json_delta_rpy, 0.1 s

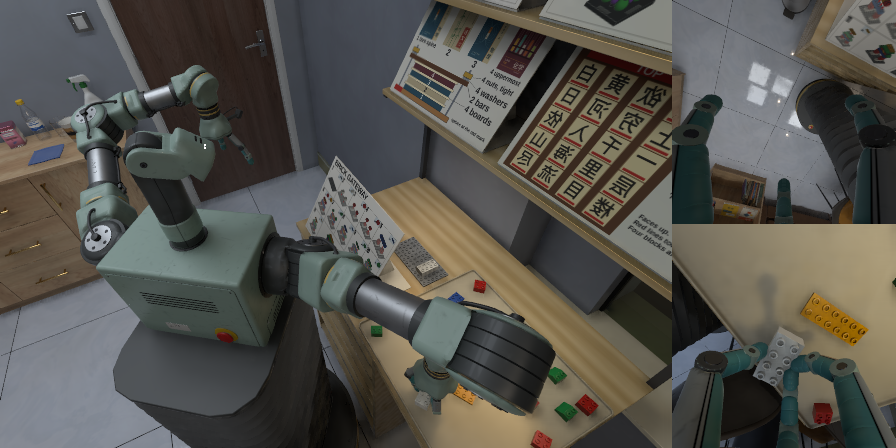R -14 -474 56, 0 0 -100, -39 -92 0, 22, tips 0 -28 146, 7 13 141, -6 13 141. L 482 181 337, 0 0 -100, 0 -100 0, 142, tips 0 82 147, 71 -41 147, -71 -41 147. Base. Camera -359 -390 944, 69 20 -70, 20 -98 -8

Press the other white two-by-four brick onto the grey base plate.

{"right": {"position": {"x": 27.5, "y": -0.4, "z": 1.4}, "rotation": {"roll": 0.0, "pitch": 0.0, "yaw": -1.3}, "grip": 0.05}, "left": {"position": {"x": 0.2, "y": 0.3, "z": -0.1}}}
